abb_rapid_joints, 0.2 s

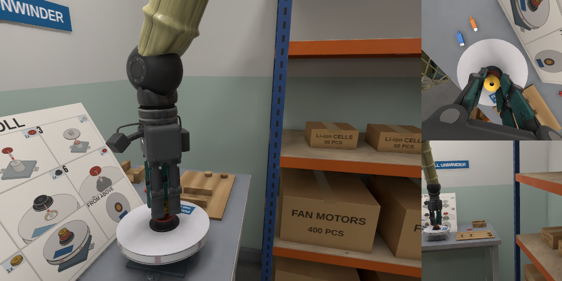R joints 147 -13 16 116 6 -29 128, 624 -13 111, -1 1 -100, 93 -38 -1, 29. Torso joints 600. Base. Camera 275 220 347, 67 -69 -28, -72 -70 0
MoveAbsJ [146.5,-13.5,15.7,116.0,5.6,-28.5,127.6], vmax, fine, tool0;
g_MoveTo 28.8;
Set_torso [599.6];
Set_base [0.0,0.0,0.0];

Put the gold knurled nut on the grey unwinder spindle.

MoveAbsJ [146.5,-13.9,15.5,115.8,6.3,-28.7,147.3], vmax, fine, tool0;
g_MoveTo 21.3;
Set_base [-0.1,0.0,0.0];
